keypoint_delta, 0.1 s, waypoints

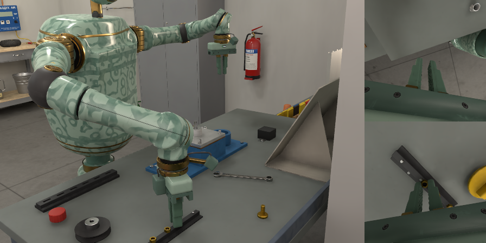R -34 463 713, 0 100 0, 34 0 -94, 12. L 157 278 1527, 0 100 0, -96 0 -28, 13. Base. Camera 491, -1 31 95, 100 4 0

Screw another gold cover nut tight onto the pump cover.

R500488500504501488496501510 L500500500500499501500499501 B499500500
